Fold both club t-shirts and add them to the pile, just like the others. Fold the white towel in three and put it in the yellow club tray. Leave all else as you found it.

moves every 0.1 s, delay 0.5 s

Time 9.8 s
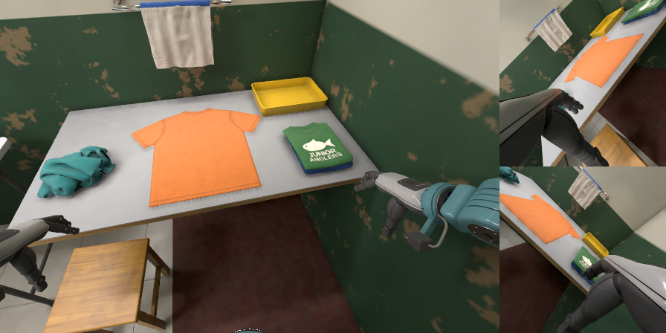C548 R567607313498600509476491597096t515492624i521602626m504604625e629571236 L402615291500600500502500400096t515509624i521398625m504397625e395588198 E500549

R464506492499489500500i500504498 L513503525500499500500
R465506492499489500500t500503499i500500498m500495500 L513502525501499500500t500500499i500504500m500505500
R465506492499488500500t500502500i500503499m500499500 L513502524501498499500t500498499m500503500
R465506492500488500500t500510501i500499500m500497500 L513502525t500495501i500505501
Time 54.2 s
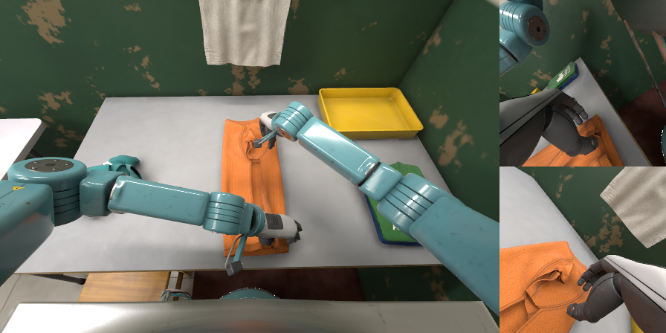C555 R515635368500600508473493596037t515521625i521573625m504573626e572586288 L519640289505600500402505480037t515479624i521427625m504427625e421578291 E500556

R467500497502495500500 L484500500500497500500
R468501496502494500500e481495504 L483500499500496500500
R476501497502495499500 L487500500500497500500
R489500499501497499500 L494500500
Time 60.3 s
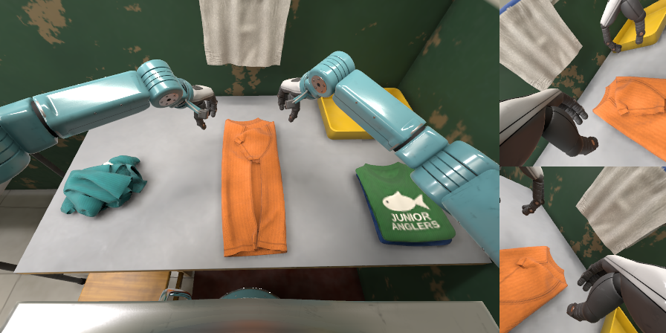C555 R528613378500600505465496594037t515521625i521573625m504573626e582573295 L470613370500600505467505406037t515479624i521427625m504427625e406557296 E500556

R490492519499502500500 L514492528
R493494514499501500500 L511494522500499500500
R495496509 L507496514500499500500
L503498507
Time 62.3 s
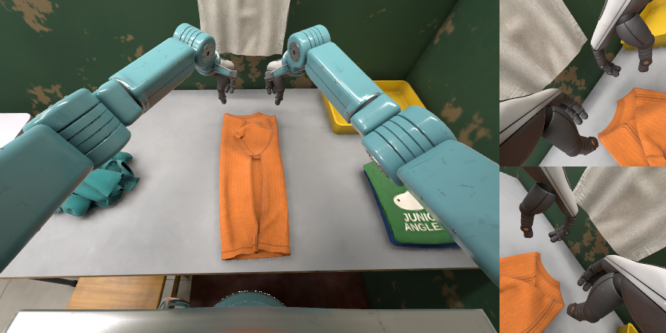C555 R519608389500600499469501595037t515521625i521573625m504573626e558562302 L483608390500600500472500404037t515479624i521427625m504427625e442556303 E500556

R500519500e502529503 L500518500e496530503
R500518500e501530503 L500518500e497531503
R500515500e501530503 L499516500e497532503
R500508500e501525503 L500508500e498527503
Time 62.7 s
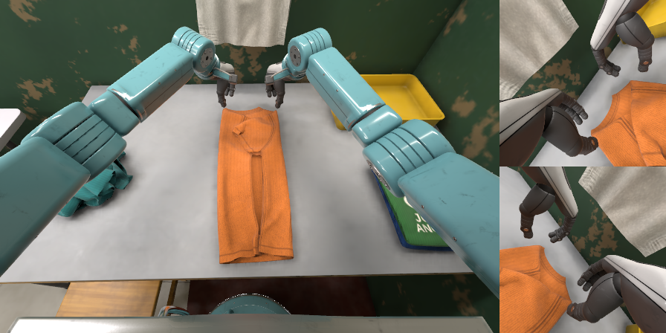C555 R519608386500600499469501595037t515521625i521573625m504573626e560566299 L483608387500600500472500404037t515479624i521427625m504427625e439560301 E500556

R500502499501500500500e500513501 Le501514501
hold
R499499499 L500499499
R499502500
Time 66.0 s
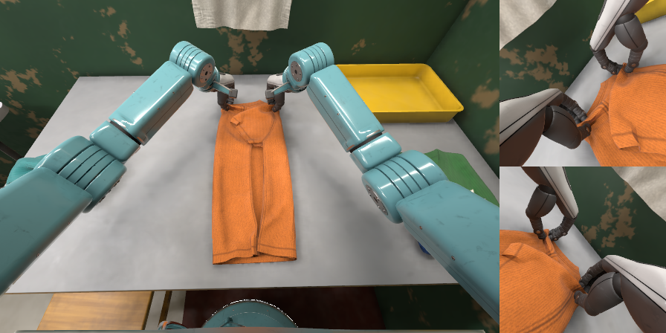C555 R519611378500600500469500595002t517544620i521559623m504562623e562577293 L483611379500600501471501404000t517455620i520441623m504440623e436572295 E500556

Rm501493498 Li499514495
Rt501516493i500486494m500493497 Lm500505498
Rt501516493i499485494m500492497 Lt501486494
Lt501485493i500515494m500506498
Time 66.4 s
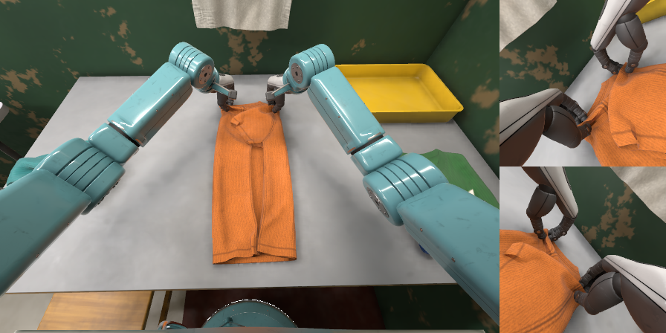C555 R519611377499600501469499595000t517544621i520559624m504560624e562578292 L483611378501600501471501404000t518455620i521442624m504443623e435572295 E500556

hold
Rt501517492
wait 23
L499503499
R501500499e498497499 L499499499e503498498
R501493499e496490497 L499492500e507492496
R501484499e494480496 L500483500e509483495
R500475500e493474496 L501475499t500484493e510477494
R500472500i500484494e493472496 L500472500i498515494e509475495
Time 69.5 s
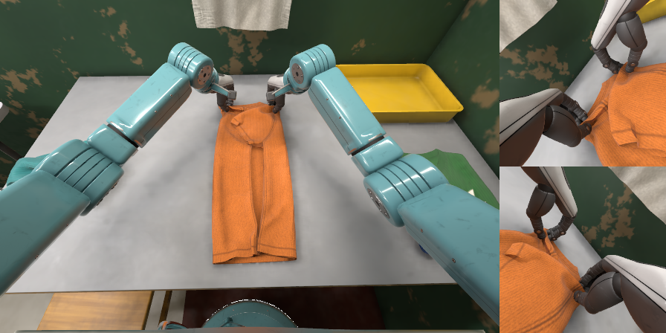C555 R519611377499600501469499595000t517544621i520558624m504559624e563578292 L483611378501600501471501404000t518455621i522442624m504444623e435573295 E500556

R500476500e494474496 L500477500e508476495
R500480500m500493497e495475496 L500480500i499516494m500504499e507476495
R500481500e495475496 L500481500e507476495
R500480500501501500500e495475496 L500480500m500505498e507475495
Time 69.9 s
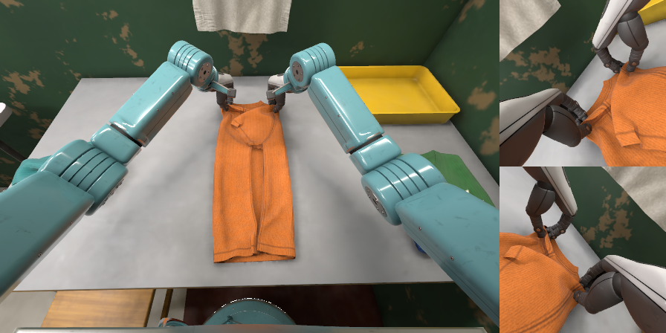C555 R520611378500600500469500595000t517544621i520559624m504557624e561577293 L482610379500600500471500404000t518455621i522442624m504446623e437573295 E500556

R500481500t501518492m501493497e495474496 L500481500t500483492i498517493e507475495
R500481500e495472497 L500480500e507474495
R500480500e494471497 L500481500e508473496
R500479500t500519492i498484494e493471497 L500480501e508472496
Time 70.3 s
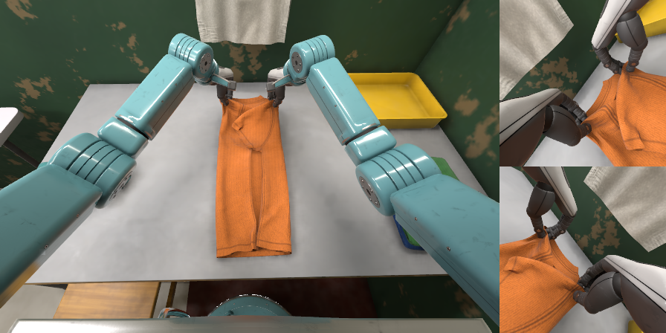C555 R520609382500600500469500595000t518543621i522558625m504557624e559575295 L482609383500600500471501404000t518454621i521441625m504446623e440571297 E500556

R500481500e493471497 L500481500m501505498e509473496
R500485500i498483493e493471497 L500485500e509473496
R500492500499500500500m500492497e494478498 L500492500e508479497
Rt501519491e496490500 L500498500e505491499
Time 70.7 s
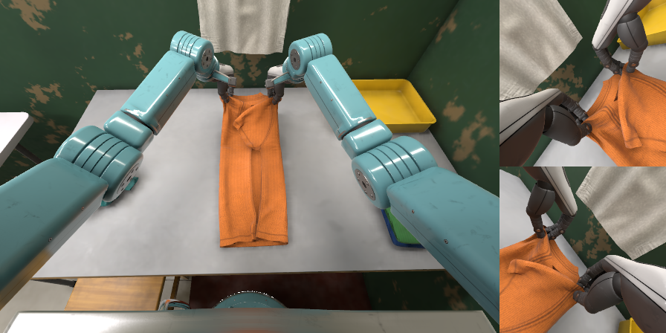C555 R520610386500600501470499595000t518544622i522558625m504557624e557573297 L482609387500600500471501404000t518454621i522442625m504447623e444569299 E500556

R500502501i498482493 Le502501500
Rm501492496
Rt500520490
Ri497482492m501491496 L500499500
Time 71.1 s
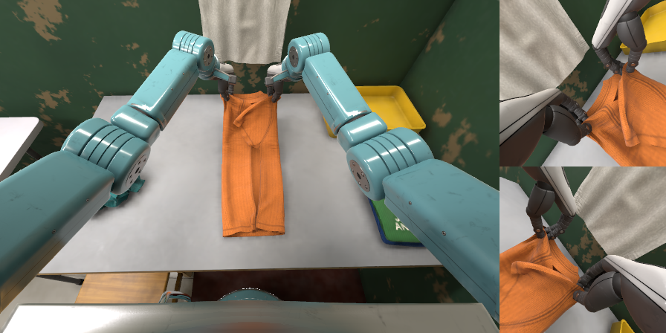C555 R519611389499600501470499595000t518544622i522558625m504557624e554570299 L482611390501600500471501404000t518454621i522442625m505447623e447567300 E500556

hold
hold
Rt500521490
R500499499 L500499499
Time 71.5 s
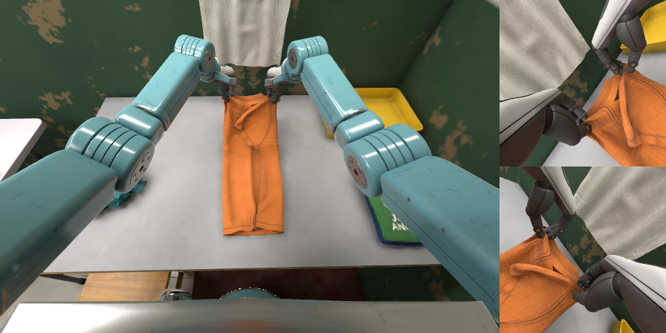C555 R520613390500600500470500595000t518544622i523558626m504556625e553569300 L482613391500600500471500404000t518454621i522442625m505447623e449567300 E500556

R500498498 L500498498
R501496497501500500500 L500497496e492505498
R501494494502500500500e510509497 L500494493501500500500e487509497
R500492491502500500500e513511495 L500492489502500500500e485514494
R500490487502499500500 L501490484502500500500
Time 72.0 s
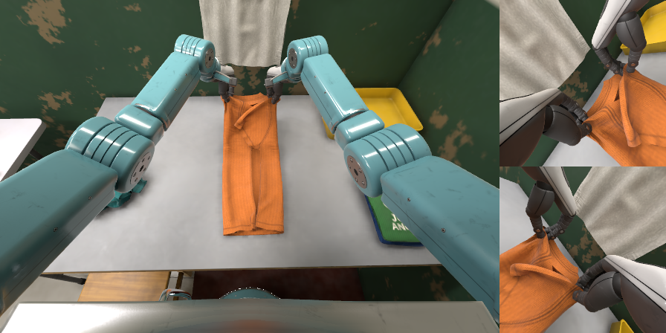C555 R520613390500600500470500595000t518543622i523558626m505556625e553569300 L482612391500600500471501404000t518454621i522442625m505447623e449567301 E500556

R500488484503499500500 L501489481503500500500
R500487482503500500500 L500488479503500500500
R501488480503500499500e518513491 L500489477503500501500
R501490479504500499500e523510492 L501490476503500501500e483514490
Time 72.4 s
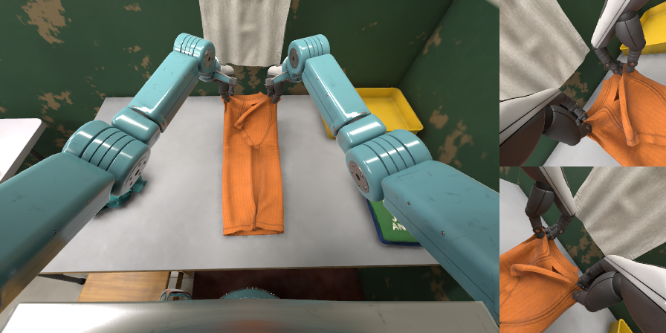C555 R520611388500600501470499595000t518543622i523558626m505556625e555571299 L482611389500600501472501404000t518454621i522442625m505447623e446569300 E500556

R501493477503499500500e521511490 L501493476503500500500e483512489
R500494476503499500500e516512488 L500494475503500500500
R499495476504499500500 L500495475504500500500
R500496475504499500500 L501496474504501500500
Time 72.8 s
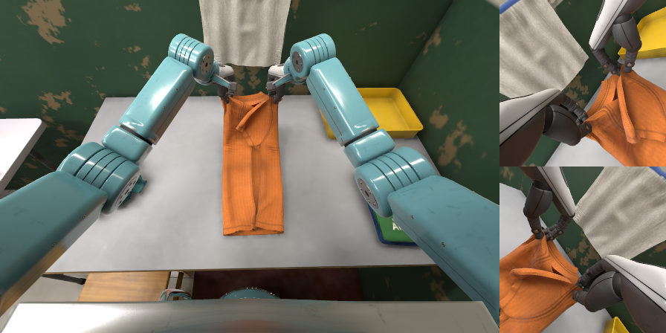C555 R520606382500600506469494595000t518543622i523558626m505556625e560578295 L483606382500600506472506404000t518454621i522442625m505447623e439577295 E500556

R501497474504499500500 L500497474504501500500
R500497473504499500500 L500497473504501500500
R500498473504499500500 L500498473504501501500
R500499474504499500500 L501498474504502501500
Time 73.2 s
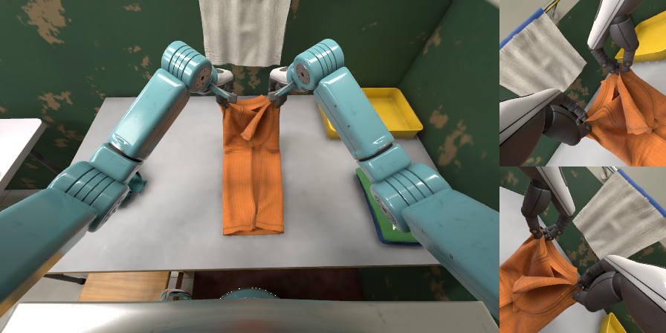C555 R520602373500599512469489594000t518543622i523558626m505556625e569584290 L483603371500599511472511405000t518454621i522442625m505447623e433583290 E500556

R501501474504499499500 L500500475504502501500
R500503474504498499500 L500503475504501500500
R500507475505498499500 L500507475505501500500
R500510475505498500500 L501510475505502501500
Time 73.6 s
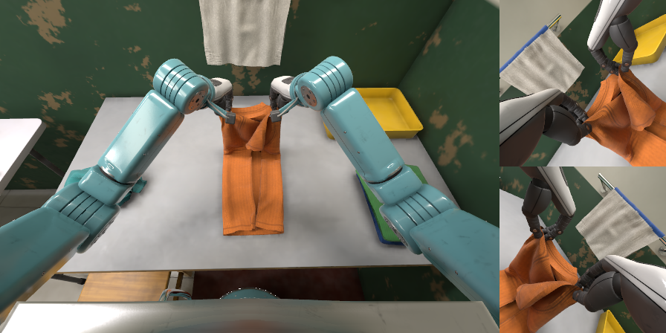C555 R520601362500598519467482593000t518543622i523558626m505556625e574590284 L483601360500598518470517406000t518454621i522442625m505447623e428590283 E500556

R500512475505498500500 L501512475505502501500
R501513476505499499500 L500513476505501501500
R501514477505499499500 L500514477505502501500
R500514477505498500500 L500514477505502500500
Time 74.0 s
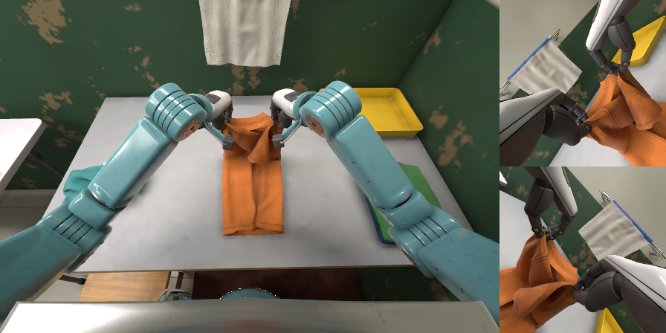C555 R520601351500597525465476591000t518543622i523558626m505556625e578595276 L483601349499597525468523408000t518454621i522442625m505447623e424594276 E500556

R500515478505498500500 L500514478505501500500
R500515479505499499500e512505475 L500515479505501501500e489505477
R500516480505499499500 L501517479505502501500e489504477
R500518480505498499500 L501518480505502501500e490504475
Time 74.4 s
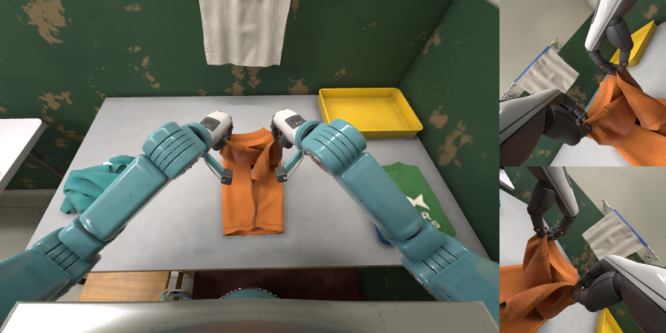C555 R521606340500594533463469588000t518543622i523558626m505556625e583600265 L483606339499595533466530411000t518454621i522442625m505447623e420600266 E500556

R500519480505498499500 L500518481505501501500e492504475
R500519481505499499500 L500519481505501501500e492503475
R500519481505499500500 L500520481505502501500
R501520481506499500500 L500519481506502501500
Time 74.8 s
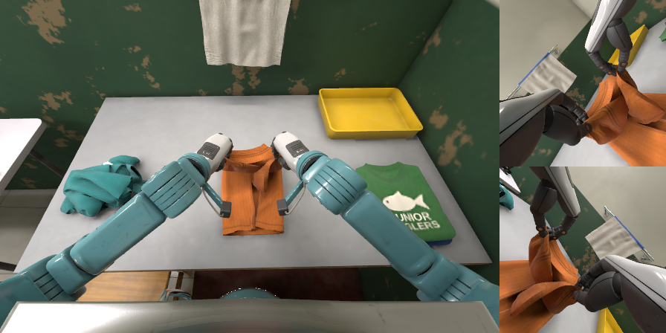C555 R521612331500592540461463584000t518544622i523558626m505556625e587603254 L483612329499592540464537414000t518454621i522442625m505447623e415603256 E500556

R501520481506499499500 L500519481506501501500
R500520481505499499500 L500519481505501500500
R500518483505499499500 L500519482505501500500
R500517484505499499500 L500517484505501501500
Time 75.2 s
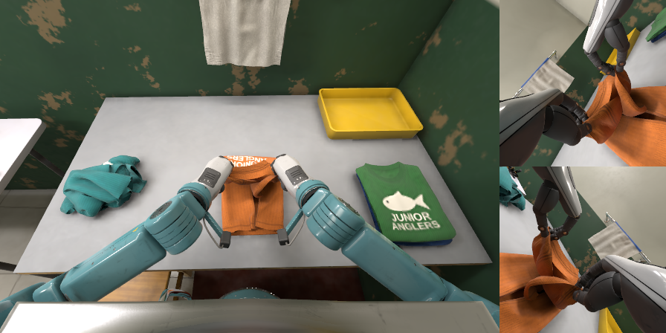C555 R521620322500588548458456580000t518544622i523558626m505556625e592604239 L484620320499588548461543419000t518454621i522442625m505447623e411604242 E500556

R500514486504499500500 L500515486504500501500
R501512489503499500500 L500512489503500500500
R501509492503500500500 L501509492503501500500
R500506495 L500506495
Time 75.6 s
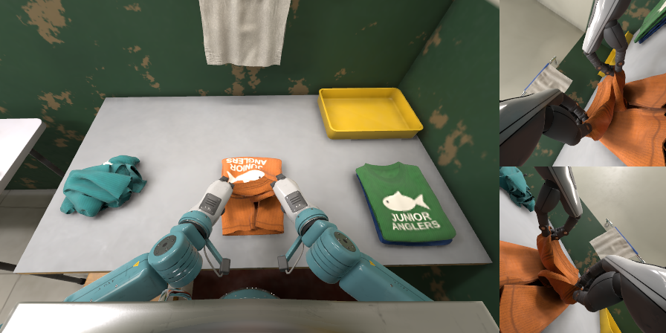C555 R521628315500584554457451576000t518544622i523558626m505556625e592604230 L484627313499584554459549423000t518454621i522442625m505447623e409604234 E500556

R499503497 L500503497t500483492
R500502499
hold
hold
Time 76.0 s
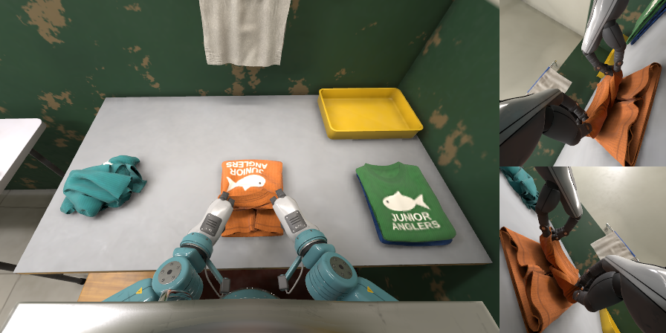C555 R521634309499580559455447572000t518544622i523558626m505556625e592604221 L484634307499581559458553426000t518454621i522442625m505447623e409604226 E500556

hold
Li498518493
Rm500492496
Rt499512494i497489495m500497497 Lt499491496i499511496m500500499
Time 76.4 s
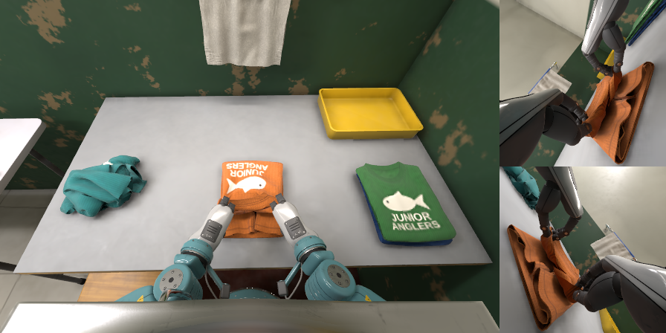C555 R521635308499580561456445571000t518544622i523558626m505556625e591603218 L484635306499580560457554428000t518454621i522442625m505447624e409604224 E500556

R500499500t498494500i498503499m500508500 Lt498509501i500497499m499489501
Rt497479502i498513500m500515500 Lt498523503i501487500m499481502
Rt498476503i500516501m500516501 Lt498526503i500485500m499483502
Rt499480502i500514501 Lm500488501
Rt500491500i500505500 Lt499508500m500496500
Rt500498500 Lt500502500
hold
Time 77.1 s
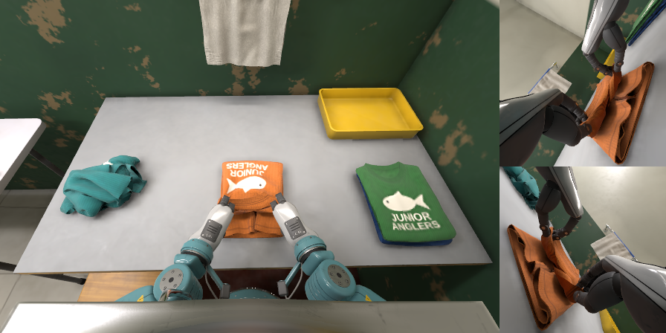C555 R521635308499580561456445571002t517542622i521559625m504560625e591603218 L484635306499580560457554428001t517457622i521441625m504442624e409604224 E500556

hold
hold
L500499500
R500499500
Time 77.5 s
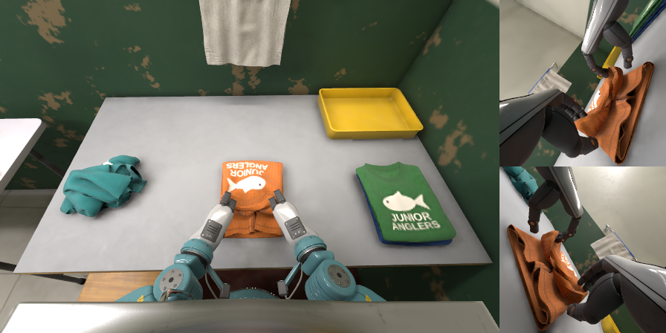C555 R521635308499580561456445571038t515520624i521573626m504573625e591603218 L484635306499580560457554428038t515480624i521427625m504427625e409604224 E500556

R500498500 L500498500
R500498500 L500498500
R500497500 L500497500
R500497500 L499497500
R500496500 L499496500
R500496500500499500500 L500496500
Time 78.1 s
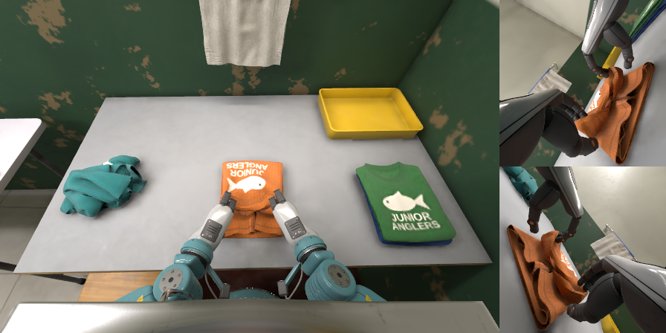C555 R521635308499580561456445571038t515520625i521573626m504573625e591603218 L484635306499580560457554428038t515480624i521427625m504427625e409604224 E500556

R500497500 L500497500
R500498501499499499500 L500498500499501501500e497499506
R500497501498498499500 L499497501498502501500
R500495502496497499500 L499495502496502501500
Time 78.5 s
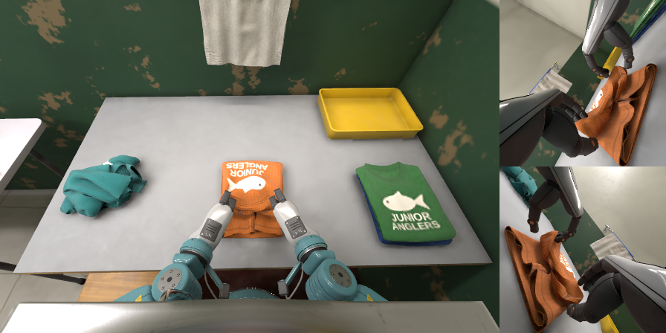C555 R521634308499580561456446571038t515520625i521573626m504573625e592603219 L484634306499580560457554428038t515480624i521427625m504427625e409604224 E500556

R501493503495497498500 L498493502495503502500
R501492503494496497500 L498492503494505503500
R500490504492494497500 L498491505492506503500
R500490506491493496500 L499490506491507503500
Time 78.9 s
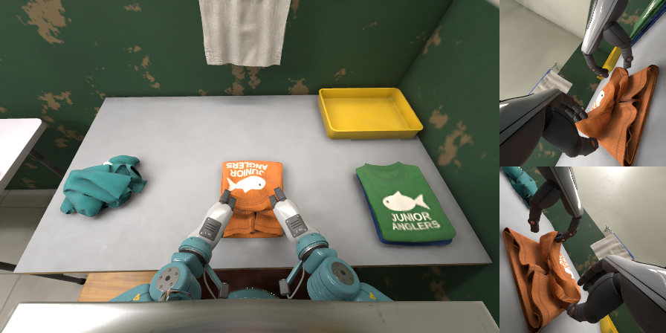C555 R521632308499580560454447571038t515520625i521573626m504573625e593603220 L484632306499580560456553428038t515480624i521427625m504427625e408604226 E500556

R501490507490492496500 L499491507490507504500
R501492508488492495500 L499492508489508504500
R500494509488491495500 L500494510488509504500
R500497511489490496500 L501497511489510504500
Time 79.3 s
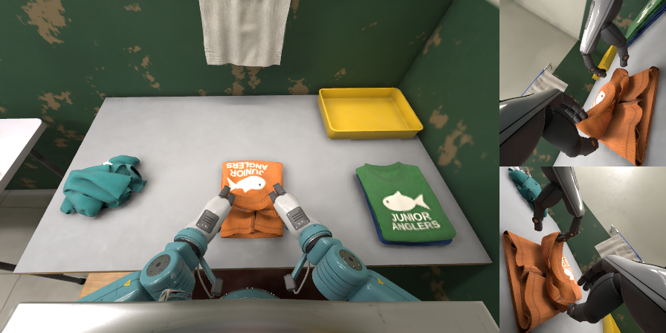C555 R521630309499585553449454572038t515520625i521573626m504573625e596602226 L483630307499585553451546426038t515480624i521427625m504427625e405602230 E500556

R499499513490489497500 L503499514490511503500
R496500516491489497500 L504500517490512503500
R494500519491488497500 L504500521491512503500
R493501520491488498500 L504501522491512502500
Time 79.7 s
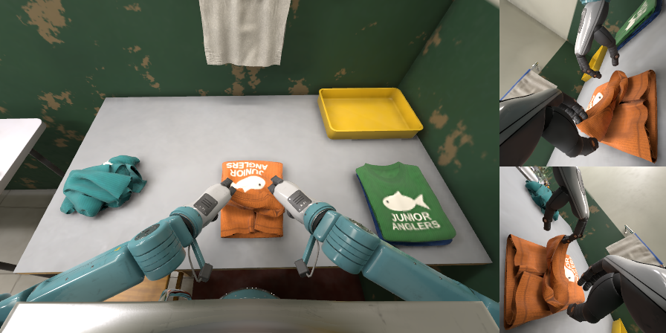C555 R521626311500592539437469572038t515520625i521573626m504573625e601599240 L483626309500592540440531427038t515480624i521427625m504427625e401599242 E500556

R492501519491488498500 L505501521491512502500
R492502516491488498500 L505502518491512502500
R493506512492489498500 L504507513492511502500
R494512508493489498500 L503513508493510501500
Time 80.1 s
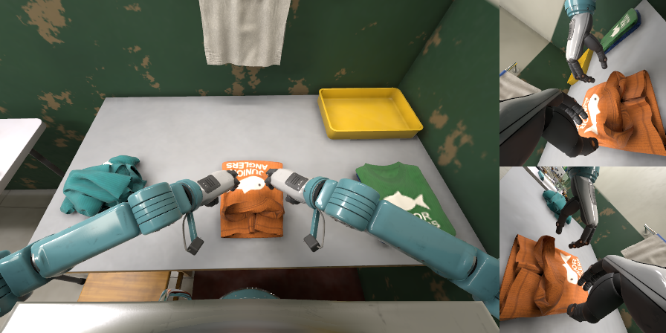C555 R520626317500597526425483564038t515520625i521573626m504573625e603594255 L484626316500597526427517434038t515480624i521427625m504427625e400594257 E500556

R496516504494490499500 L503517504494509500500
R498518501496492500500 L503518501496508500500
R499512500498496500500 L503512500498505500500
hold
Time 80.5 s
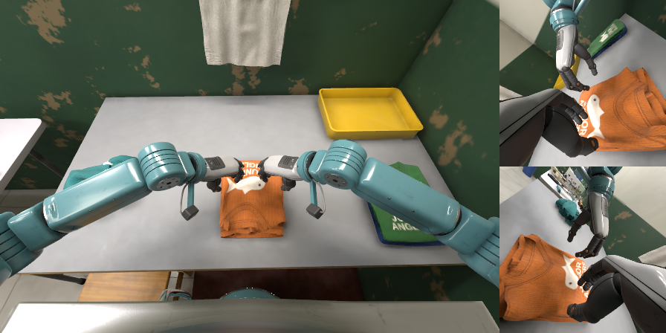C555 R517627324500599513414493551038t515520625i521573626m504573625e601589269 L486627323500599513416507447038t515480624i521427625m504427625e401588270 E500556

hold
R500501500500500500500
hold
hold
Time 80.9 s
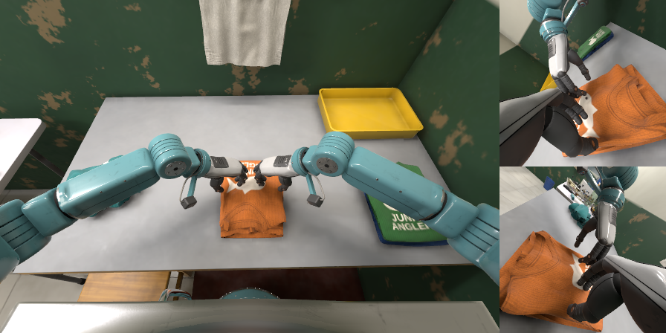C555 R516634325500600506408498539038t515520625i521573626m504573625e598587274 L487634325500600506409502458038t515480624i521427625m504427625e404586275 E500556

R501501489500499500500 L500501490500502501500
R501502479499498500500 L500502479499503501500
R501502471499497500500 L500501472499503500500
R500501468500497500500 L500501469500502500500
R500501468500498500500 L499502468500502500500
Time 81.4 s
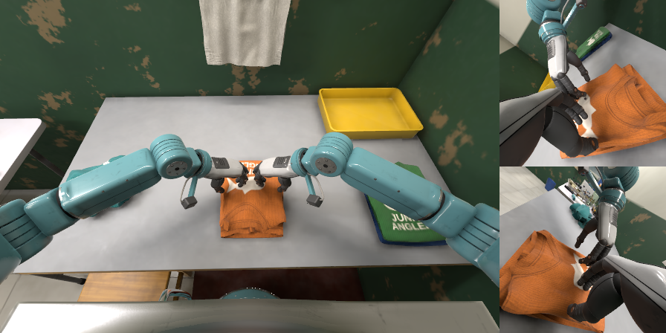C555 R516634325500600505408498539038t515520625i521573626m504573625e597587274 L487634325500600505409502458038t515480624i521427625m504427625e404586275 E500556

R500502470500498500500 L500502469500502500500
R499503469500498500500 L500502469500502500500
R498503467500498500500 L501503467500502500500
R499503468 L500503468500502501500
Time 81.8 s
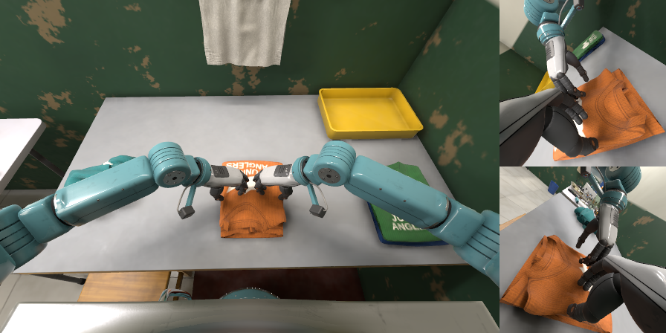C555 R516635318500600505407498536038t515520625i521573626m504573625e600588271 L487635317500600505408502461038t515480624i521427625m504427625e402587272 E500556

R500503471499498500500e506501489 L500503471499502501500
R501503477e506499492 L500503477499502500500
R502500484500498500500 L499501484
R505494492500500500500 L496494492500498500500
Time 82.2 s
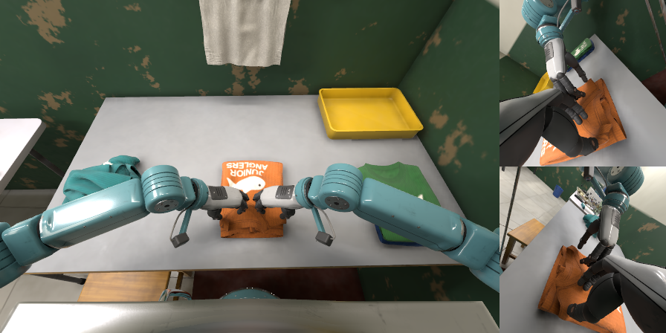C555 R516636304500600505406498534038t515520625i521573626m504573625e604589264 L487636304500600505407502464038t515480624i521427625m504427625e398588265 E500556

R508488498500502500500 L493487498500494500500
R510481502500503500500 L488480503500492500500
R510477504500503500500 L483477504500491500500e486487498
R508479505500503500500 L482479504500490499500e485486497
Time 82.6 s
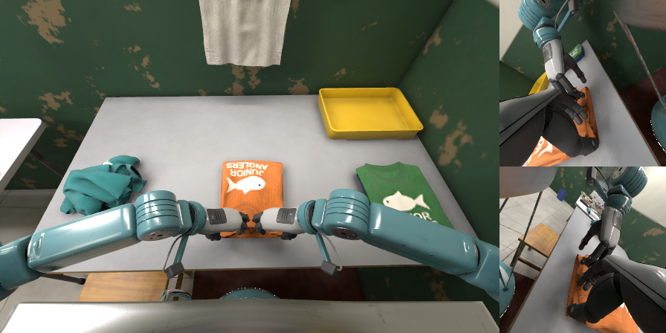C555 R516637292500600505405498531038t515520625i521573626m504573625e607590259 L487637291499600505406501467038t515480624i521427625m504427625e396590259 E500556

R508485506500503500500 L482484504501490499500
R507488507501504500500 L482488506501490499500
R508489508501504500500 L482489508501490500500
R508490510501504500500 L482490509501490500500
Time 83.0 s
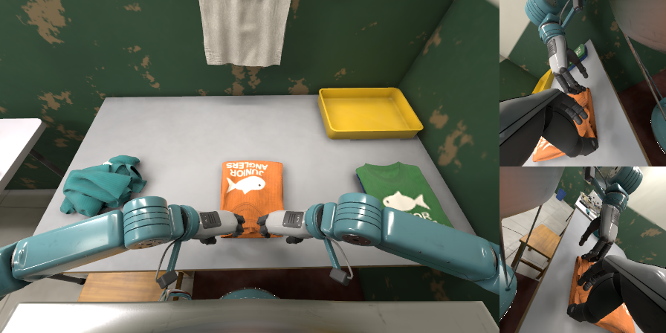C555 R519632290500600505406498533038t515520625i521573626m504573625e610588257 L484632290499600505408501460038t515480624i521427625m504427625e393589257 E500556

R507491511501504500500 L481491510501490499500
R507492512501504500500 L480492512501490499500
R507492513501504500500 L479492514501490500500
R507493515501504500500 L479493515501490500500
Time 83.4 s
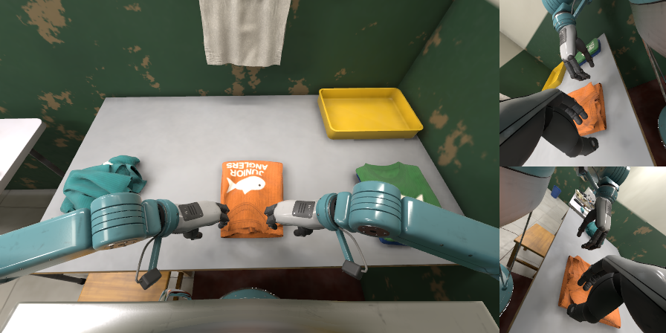C555 R522625292500600506407498538038t515520625i521573626m504573625e613584258 L476624292500600506415503447038t515480624i521427625m504427625e387583255 E500556

R507494516501504500500 L479494516501491499500
R506496516501504501500 L479496516501491499500
R506496516501503501500 L480497516501491499500
R505498514501503500500 L482498514501493500500
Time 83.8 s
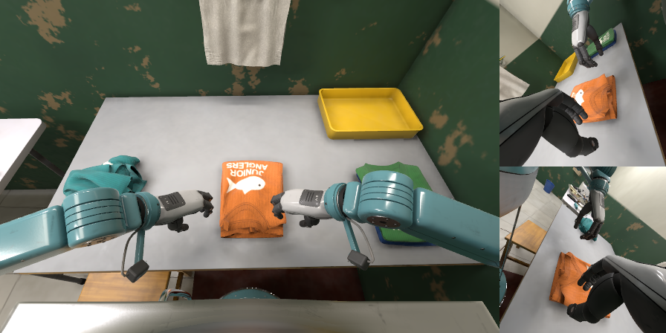C555 R525620297500600507410497543038t515520625i521573626m504573625e615582259 L468620296500600507424505435038t515480624i521427625m504427625e382578252 E500556

R504499513501503500500 L485498513501494500500
R503499511 L488499510501495500500
R502499508500501500500 L490500508501496500500
R501500505500501500500 L493500506500497500500
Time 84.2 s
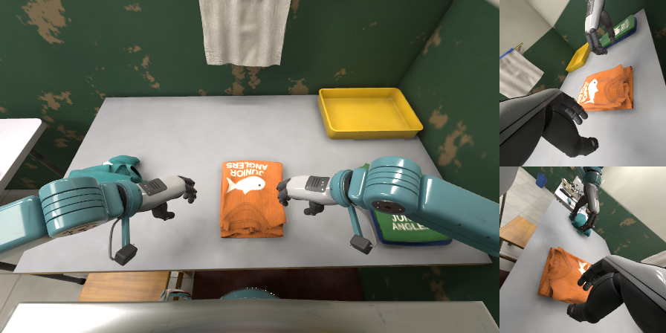C555 R528618304500600508413496548038t515520625i521573626m504573625e616580260 L459618303500600508434506425038t515480624i521427625m504427625e377572249 E500556

R500500503 L496500504
R500500502
hold
hold
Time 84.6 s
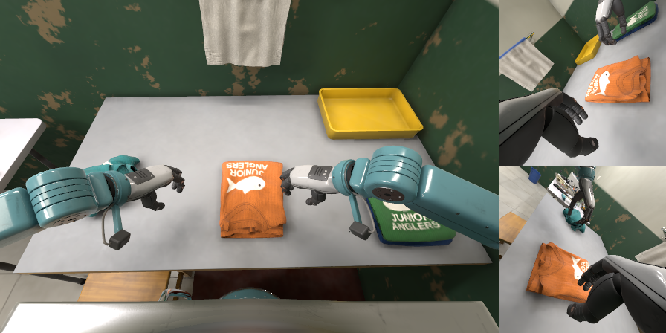C555 R530617309500600509414495552038t515520625i521573626m504573625e616579262 L452617308500600510442507419038t515480624i521427625m504427625e375569248 E500556

hold
R498500500500499500500t500499500i500501500
R496500501500497500500t500498500i500502500m500502500
R494500503500494500500t500496500i500504500m500503500
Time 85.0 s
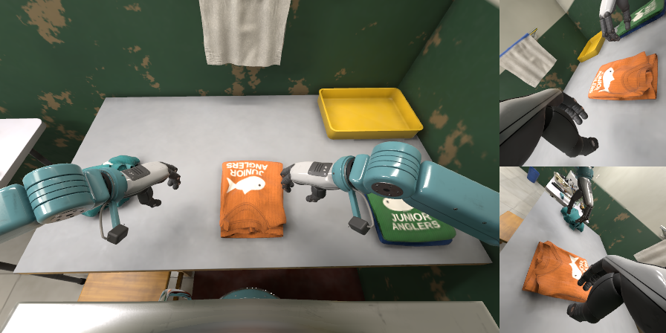C555 R530617311500600509415495552038t515520625i521573626m504573625e615579262 L450617310499600509444507417038t515480624i521427625m504427625e374568248 E500556

R491500505499491499500t500498500i500502500m500502500
R488500506499488499500t500494500i500506500m500506500
R486501506499486499500t500498500i500502500m500502500
R486502507498485499500t500493500i500506500m500507500
R486502507498485500500t500498500i500501500m500501500
